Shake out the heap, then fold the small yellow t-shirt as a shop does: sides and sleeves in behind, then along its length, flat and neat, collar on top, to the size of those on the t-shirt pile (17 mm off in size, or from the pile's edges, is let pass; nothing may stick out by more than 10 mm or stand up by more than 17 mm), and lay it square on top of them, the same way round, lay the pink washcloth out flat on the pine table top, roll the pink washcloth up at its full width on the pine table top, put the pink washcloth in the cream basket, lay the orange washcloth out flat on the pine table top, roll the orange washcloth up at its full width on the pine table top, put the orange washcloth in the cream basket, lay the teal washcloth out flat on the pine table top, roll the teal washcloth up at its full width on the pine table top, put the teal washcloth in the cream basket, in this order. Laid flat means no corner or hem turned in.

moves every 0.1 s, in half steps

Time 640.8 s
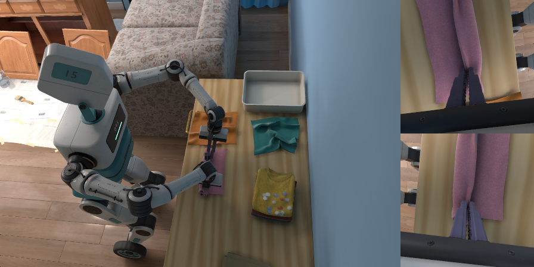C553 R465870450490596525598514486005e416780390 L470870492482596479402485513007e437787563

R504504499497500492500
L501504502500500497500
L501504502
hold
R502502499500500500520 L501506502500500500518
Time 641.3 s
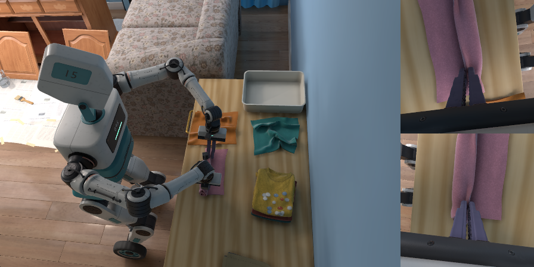C553 R466870450493597524598511486005e415780389 L471870492486597479401489513007e437786565

R504502499500498497500 L506504501500500497500
R508502497501498494500 L509504499501500494500
R510500497500500493500 L512502499500500493500
R509498499498500494500 L510502497500502493500
hold
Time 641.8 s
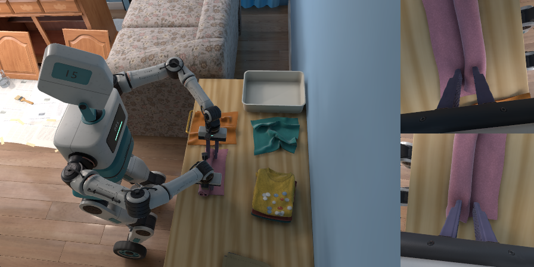C553 R468870449497597523599506487025e415779388 L473870491491597479401494513025e436786565

R503500500 L502500499500500497500
hold
L501502502
hold
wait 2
R501494502499500496517 L502494499499500496517
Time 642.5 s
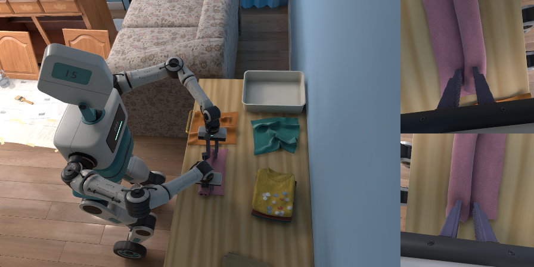C553 R468870449497597523599506487025e415779388 L473870491492597479401495513025e436786565

R501486502499500491500 L502486499500500493500
R500478500498500487500 L502478499497500490500
R500476500498500484500 L499474498497500485500
R497480500499500481500 L497476500496500481500
R496484501497500478500 L496482501498500477500
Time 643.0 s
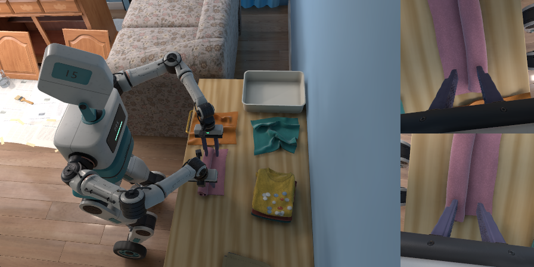C553 R468865449510597522599493487042e412773384 L473864491504597477401507513042e434781571

R490486500496500473500 L490488503499500474500
R481488501496500471500 L482490503497500472500
R475492503497500472500 L477490502496500473500e484480529
R473496504498500477500 L475494503495500476500e486484522
R478498503497500482500e491500487 L478498503497500482500
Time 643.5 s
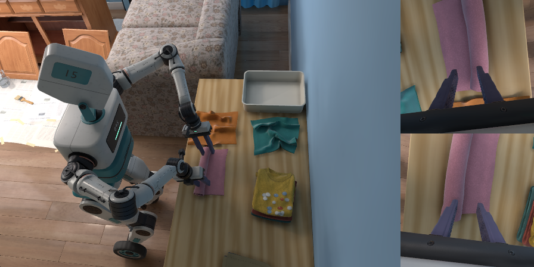C553 R463862450532593519594469488042e406764380 L469862492526593474405530512042e430776578

R485498503498500487500e493512483 L482498503498500487500
R493500500
hold
R500500500
hold
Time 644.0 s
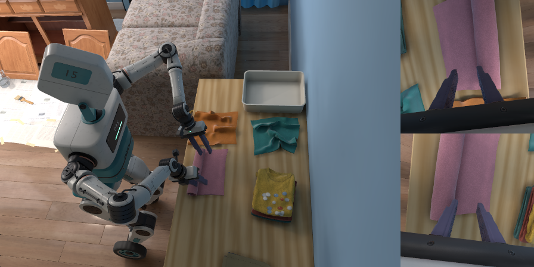C553 R461862450540590518592462488042e405766378 L466861492533590473408538512042e429776580

hold
hold
hold
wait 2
R491500501 L491500501499500498500
R482500503500500497500 L480500502500500497500
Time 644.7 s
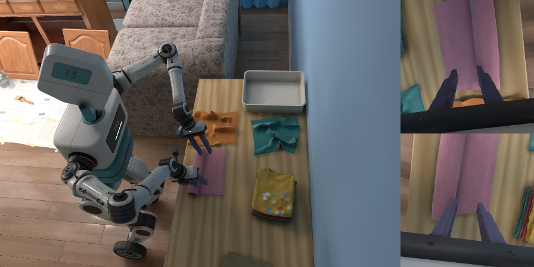C553 R460861450540590518592462488042e405766378 L465861492534590472408538512042e429776581

R475498506499500496500 L471500504499500496500
R467500506499500496500 L466498504499500496500
R465498506498500494500 L463500507501500494500
R465500506498500494500 L463500507500500493500
R467500506500500493500 L467500506500500493500
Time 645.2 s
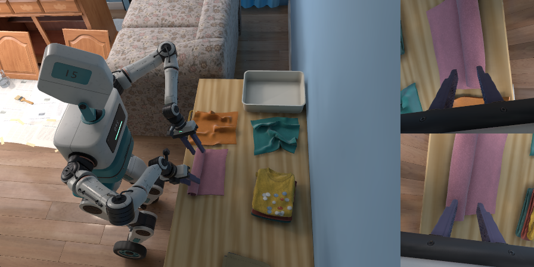C553 R451861452544588517590457488042e404767376 L456861494538588472410543512042e428777583

R472500505500500493500 L476500505500500493500
R478502503499500496500 L482502503
R482506503499500496500e505504504 L488506501499500496500e498502501
R487518502498500494500e510514507 L493518500500500493500e505512497
R490532503498500494500e515528507 L497530500500502493500e507524495
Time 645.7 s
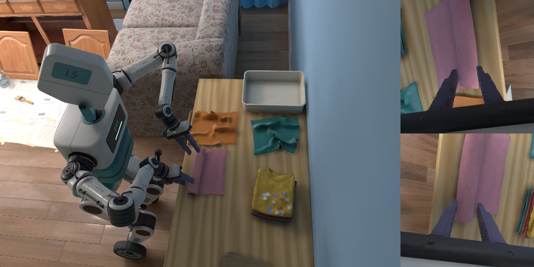C553 R445863453550585516587452489042e405769376 L451863494544585472413548511042e428779584

R497534500e511530505 L500534500e505524497
R502530499e507522503 L503530500499500498500e507520495
R503522498e505518504 L503522500
R504516499e504512502 L503516500
Re502506503 L502510499
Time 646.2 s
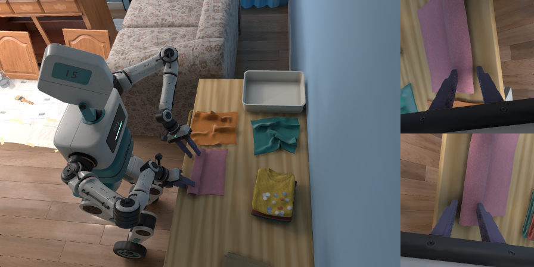C553 R446870453551585516586450489042e407775377 L452870494545584471414550512042e429784583

R500502500
hold
hold
R500500500502500499489 L500500500500500500489
R500502500 L503502500
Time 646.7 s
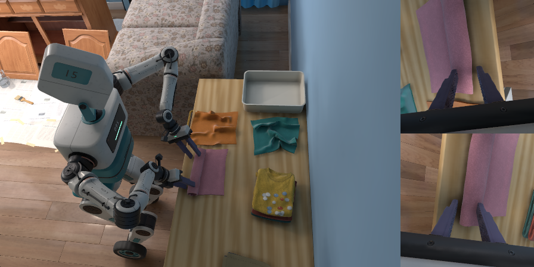C553 R446870453551584516586450488042e407776377 L452870494545584471414550512042e429785583

hold
R500502500 L503504500
R500502500
hold
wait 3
R500502500499500498490 L498500501500500500488
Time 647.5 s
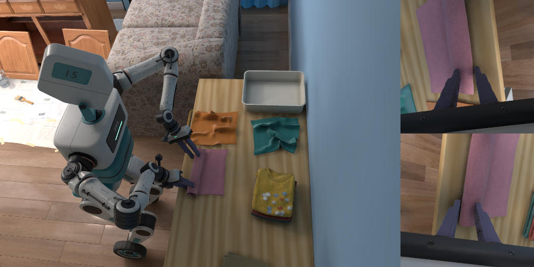C553 R446871453551584516586450488031e407776377 L452871494545584471414550512031e429785583

R500504500499500498490 L498502501
R500504500500500500490 L500504500
L500504500
R500504500
R500502500498500501497
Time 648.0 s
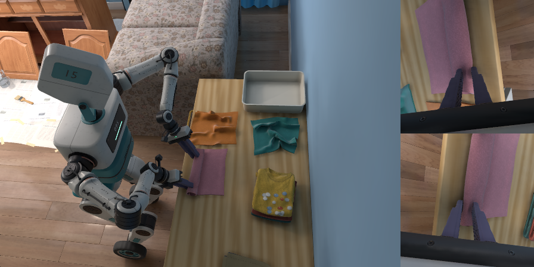C553 R446872453552584516586450488021e408777377 L452871494545584471414550512019e429785583

hold
hold
hold
hold
R502502499500500500496 L500502500501498502496
L500504500
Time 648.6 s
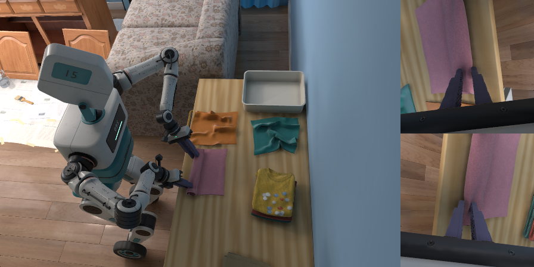C553 R446872453551584516586450489014e408777378 L452871494545585471414550511019e429785583

R502502499502500499496 L500504500
R500502500 L500504500500500500496
R500502500500500500497
L500504503501500502496
hold
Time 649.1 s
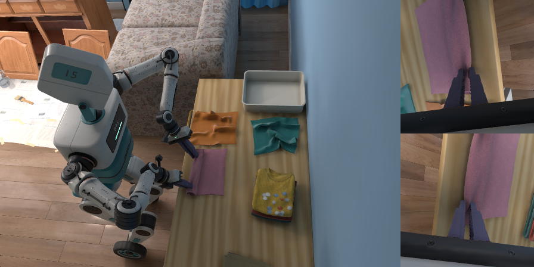C553 R446872453552584516586449489009e408777377 L452872494545585472414550511011e429785582

L501504502498500501497
R500502500500500500497
hold
hold
R496500498500502507500 L495502503503498505497
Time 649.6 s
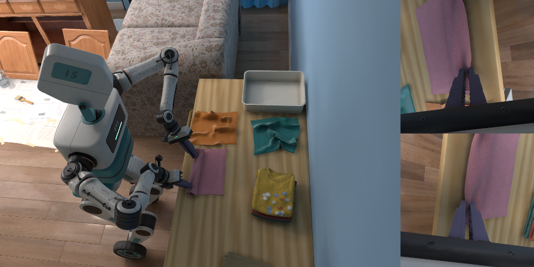C553 R446872453552584516585449489007e408777377 L452872494545584471414550511009e429786583

R490496500502502513500 L489500505505498511500
R486492500501500519500 L483498504504500519500
R481490501502500523500 L481494504503500525500
R484490502504500529500 L483492504504500529500
R488490501503500532500e491484491 L488490504506500533500
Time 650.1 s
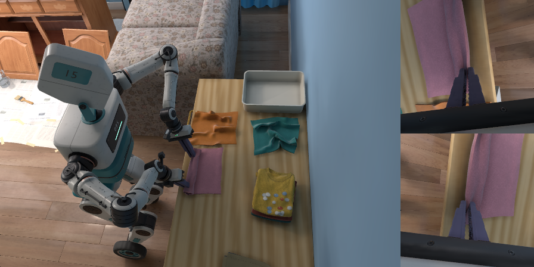C553 R442870453535592518593467487007e406771377 L448870495529592474407533512006e428780583

R497490500504500534500 L496490501504500534500
R502492499506500535500 L503492500503500535500
R506490501507500534500 L506492501501500536500e507494485
R504494499507500534500 L506492501501500536500
R506494498509500533500 L507494500502500533500
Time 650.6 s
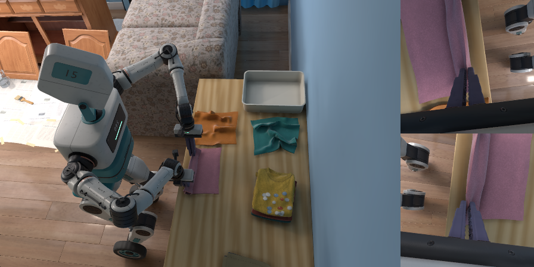C553 R442867453504597524599499486007e406772377 L449868495498597476401501513005e430778579

R506496498509500533500 L506496498502500533500
R506496498507500534500 L504496499501498536500
R506498498507500534500 L506496501501498536500
R507498500507500534500 L507498500502500533500
R507498500506502533500 L507498500503500532500
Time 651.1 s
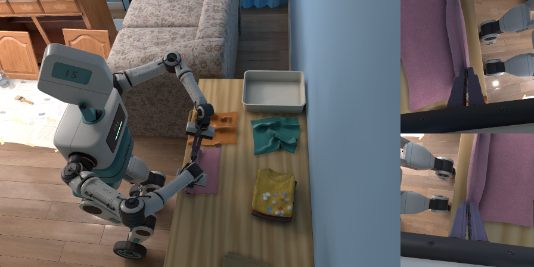C553 R444866453473591532594532487005e411781382 L450867495466591477406468512005e434784571

R509498499506502533500 L508496501504498534500
R510498497506500533500 L510498500502498533500
R518498497503500522500 L514500500502500523500
R522500497501500512500 L519500499503500510500
R525500497498500501500 L523500498502500499500
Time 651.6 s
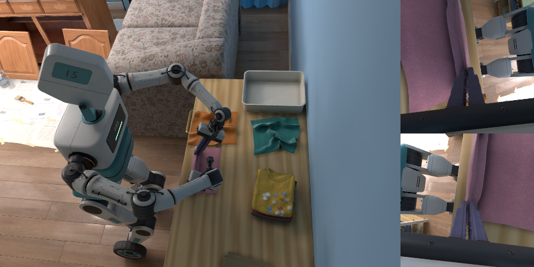C553 R448866453453581536584554489005e417789392 L454866495445581478416446511005e438791559

R525502497495500493500 L526504499503502493500
R528504497495498489500 L526504499502502489500
R531506495495498486500 L526504499502502486500
R530506498494498482500 L527506500502502482500
R530506498494498477500 L529508499501502477500
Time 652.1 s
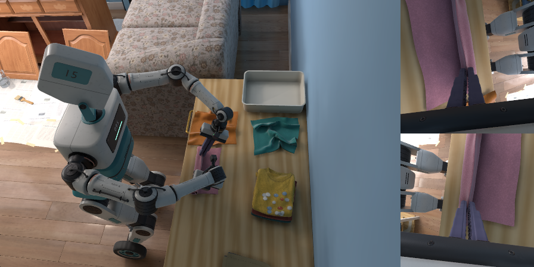C553 R456867452461586532589544488005e419788395 L461867494454587480411455512005e438790557

R528508495493500473500e494470485 L526508499499500471500e496472525
R524510495491500470500 L522510499500500468500
R519508496492500469500 L517510500500500468500
R515508497495500472500 L514510500499500471500
R510508497495500479500 L510506500498500477500
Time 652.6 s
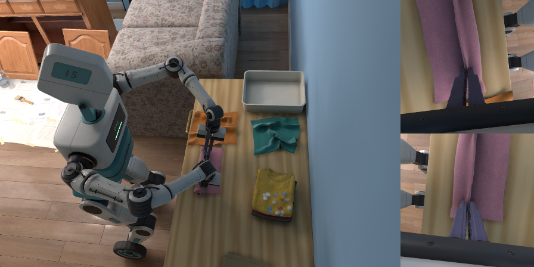C553 R462869451485596526597519486005e416781390 L466869493479596480403481512005e437783564

R509506499496500483500 L508504501500502483500
L506504501
hold
hold
hold
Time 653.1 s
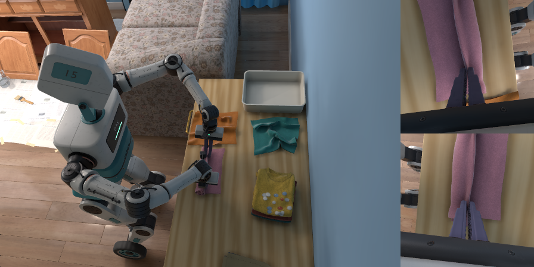C553 R463870451492597524598511486005e415779388 L467870493486597480401489513005e436782566

R504500499499498496517
R509498499497498492500
R510496497497500492500
R509498499498500494500
R506498501499498496500
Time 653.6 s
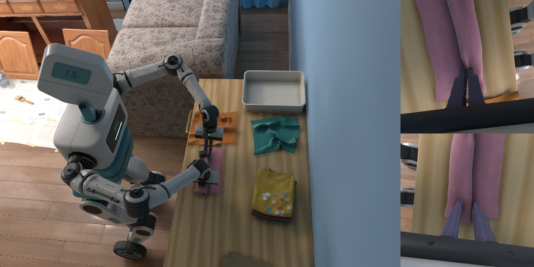C553 R465869451497597523599506487022e415778388 L467870494486597480402489513005e436782566

hold
hold
hold
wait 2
R500490500499502491500
R503478500498502484500
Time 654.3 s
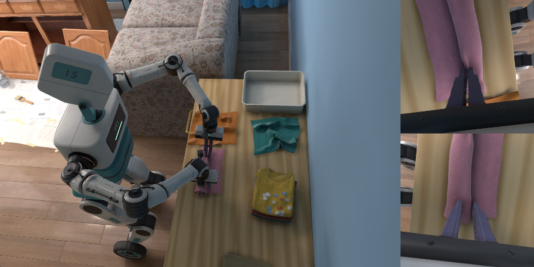C553 R465867451502598522599501487022e414776387 L467870493486597480402489513005e436782566

R503472500499500481500
R500474500498500484500
R500484500500500490500
hold
R500500500500500500500
hold
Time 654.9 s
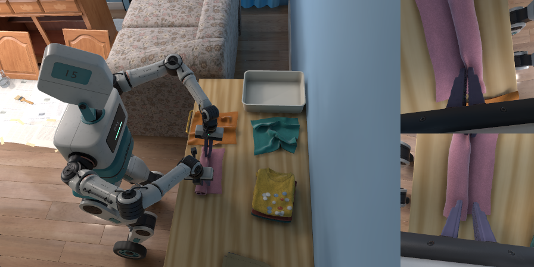C553 R465863451512597521599491487022e411771384 L467870493486597480402489513005e436782566

R500500500500500500519
R497500500499500496500
R491500501499500491500
R487498502497500485500
R484496502498500480500e485468493
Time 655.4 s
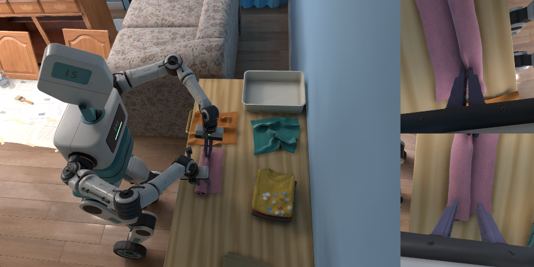C553 R463863451521596520597482487041e409769382 L467870493486597480402489513005e436782566

R480494502497500475500e483466493
R475496503496500473500e485486486
R478496503495500476500e490504483
R481496504498500480500
R485498503498500484500
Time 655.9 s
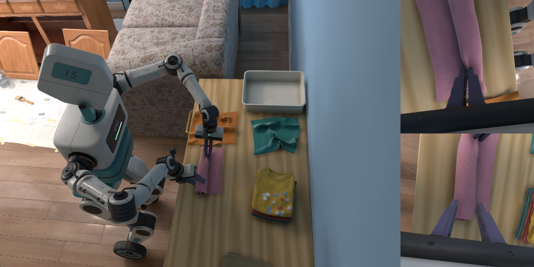C553 R457861452541589517591460488041e406765379 L467870493486597480402489513005e436782566

R490498503498500487500
R496498501
hold
hold
hold
R497506500500500497500
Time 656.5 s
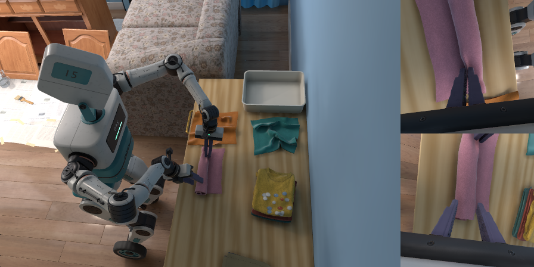C553 R456861452545588516589456488041e406766379 L467870493486597480402489513005e436782566

R493512500499500496500
R490520500500500493500
R490524500500500490500
R494528499500500493500
R500528500
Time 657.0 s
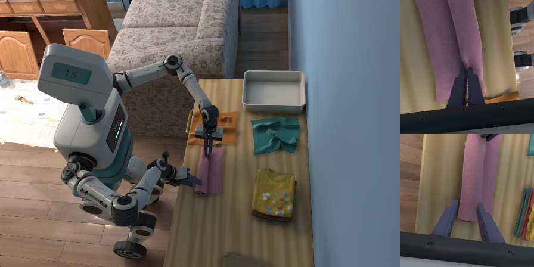C553 R454866452551585516586451488041e407772378 L467870493486597480402489513005e436782566

R506524501
R504518499
R502510499
hold
hold
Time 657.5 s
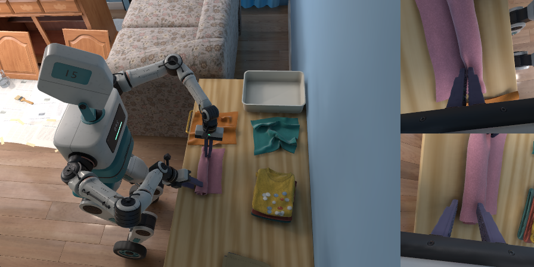C553 R455870452551585516586450488041e408775378 L467870493486597480402489513005e436782566

L504500499499500496517
L509498499497500492500
L510496497497500492500
L510496497499500491500
hold
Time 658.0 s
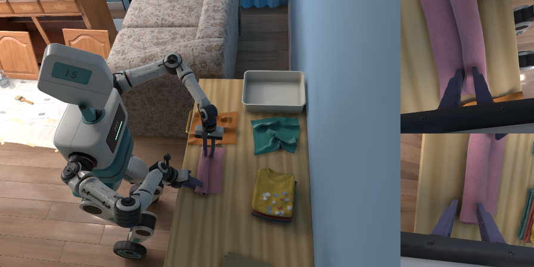C553 R455870452551585516586450488041e408775378 L469869493492597478401494513022e435781568

hold
hold
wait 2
L502488499500500493500
L502476499497500485500
L503472500497500482500
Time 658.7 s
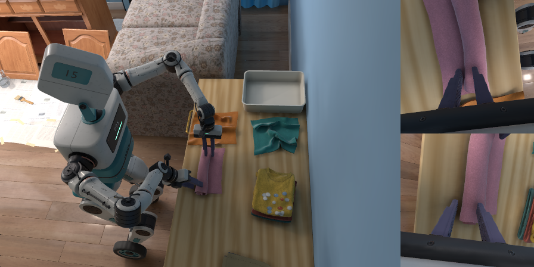C553 R455870452551585516586450488041e408775378 L470867493498597477401501513022e434779570

L503474500498500484500
L502484499499500491500
hold
L500500500
L500500500500500500500
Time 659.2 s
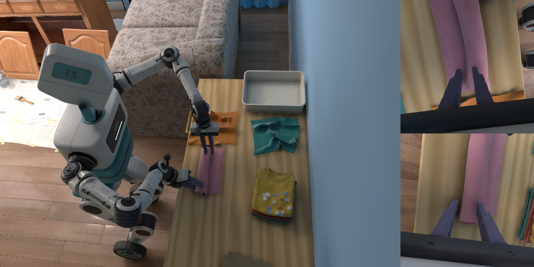C553 R455870452551585516586450488041e408775378 L470863493505597476401508513022e433776573

L497500500499500498520
L496500501499500496500
L492500503500500490500
L487498502498500484500
L482496503498500480500
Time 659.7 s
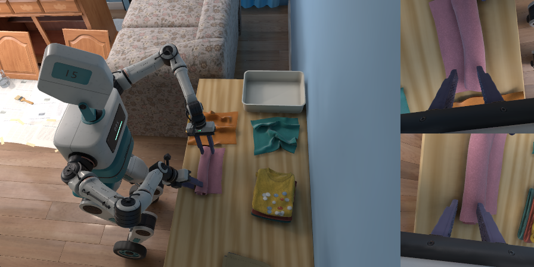C553 R455870452551585516586450488041e408775378 L468863493515596475403518513042e431774575

L478496503497500475500e485478520
L478496503496500473500e486480518
L477494502497500475500
L480496502497500478500
L484496502497500482500
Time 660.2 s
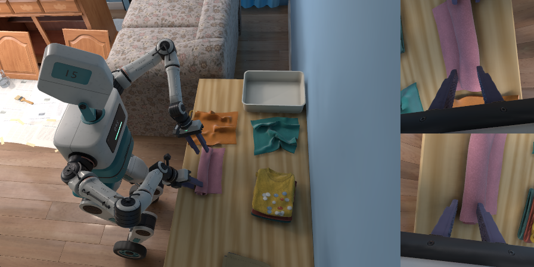C553 R455870452551585516586450488041e408775378 L462861494536589472409540512042e428771581

L490498503499500488500
L496498501
hold
L499500498500500500500
hold
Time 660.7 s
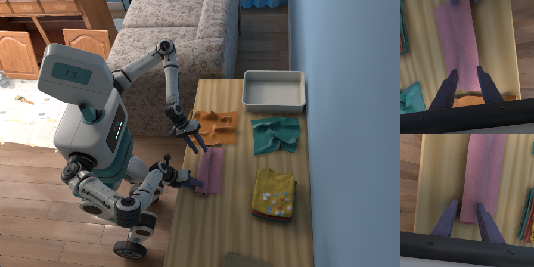C553 R455870452551585516586450488041e408775378 L461861494539587472411544512042e428772582

hold
L498506501500500497500
L498514501501500494500
L498520501500500493500
L500524500499500491500
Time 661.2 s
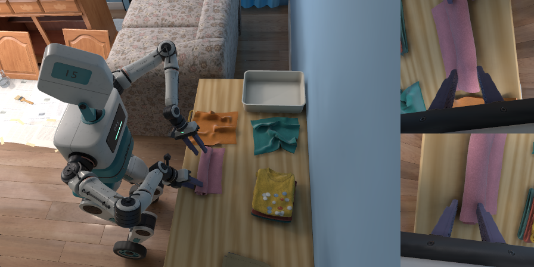C553 R455870452551585516586450488041e408775378 L460864494543586472413548512042e428774581

L501528502498500494500
L503528500499500496500
L503524500e505510494
Re501494504 L503516500e505504494
L503506500
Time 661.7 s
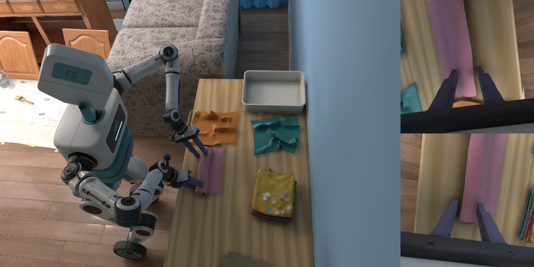C553 R455870452551585516586450488041e408774378 L461870494546584472414550512042e430779580

hold
hold
hold
R501502502499498498489 L502502499500500500488
hold
R500502500 L500504497
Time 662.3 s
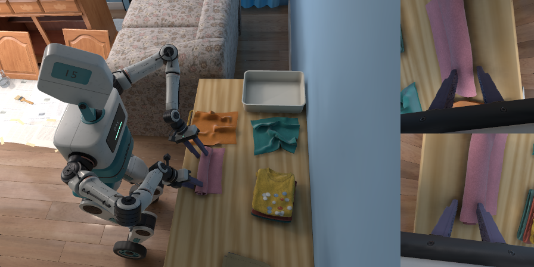C553 R455871453551584516586450489041e408774379 L461870494546584472414550512042e430779580

R500502500
L500504497498500501500
L500502500
R500500500
hold
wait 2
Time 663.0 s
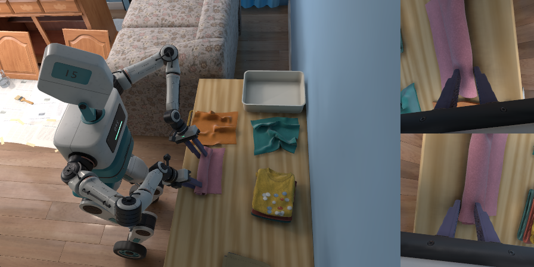C553 R455871453551584516586450489031e408775379 L461871494545584471414550511030e430779580

R500502500500500500490 L500500500500500500490
R500504500500502500490 L498502501
R500504500500502500490 L498504501
hold
R500504500501500502500 L500504500501500502497
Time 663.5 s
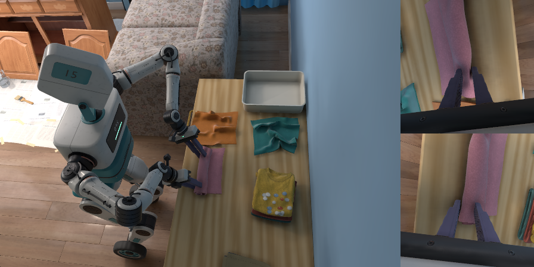C553 R455871452552584515586450488030e409775379 L461871494545584471414550511019e430780580

hold
hold
R500502500500500500492
hold
hold
R500502500500500500496 L500502500500500500503
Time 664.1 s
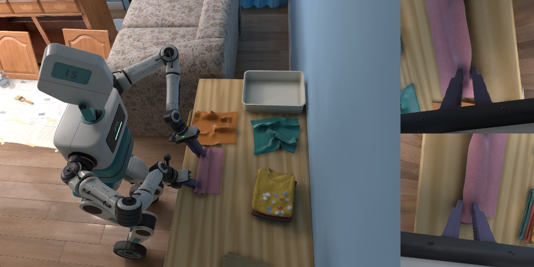C553 R455871453551584516586450488020e409775379 L461871494545585471414550512019e430780580

hold
hold
R500502500500500500495 L500502500500500500495
L500504500500500500495
R502504499500500500495
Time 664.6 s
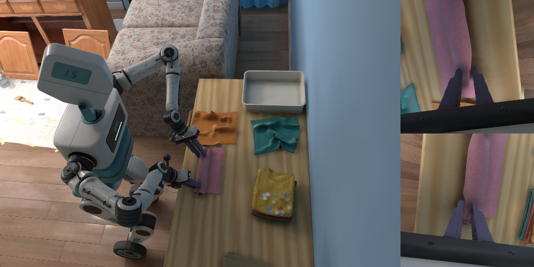C553 R455872453552584516586450489014e409775379 L461872494545584471414550512022e430780580

L501504502
R502504499500500500496 L501504502500500500495
hold
R500504497500502503496 L500504500500500500495
hold
R502504499500500500504 L500504500501500502495
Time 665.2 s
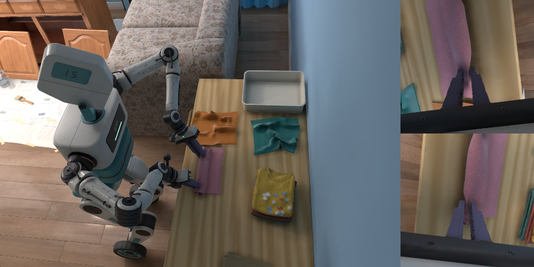C553 R455872453551584516586450488012e409775379 L461872494546584471415551512015e430780580

hold
R500506497
hold
L500504500500500500496
L500504500500500500504
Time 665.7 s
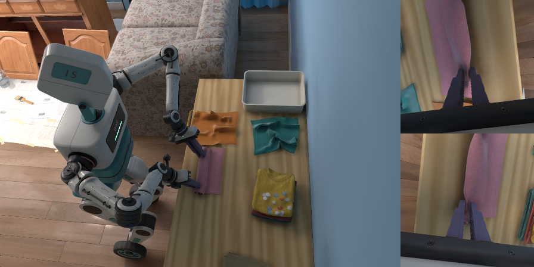C553 R455872453552584516586449488011e408776378 L461872494546584471415551512013e430780580

hold
L498504501501500502500
R496504498499502506500 L494504502502500506500
R490502497498502511500 L490502503501500509500
R484500499499500513500 L482498503502500513500
R478496501502500516500 L478496503503500518500
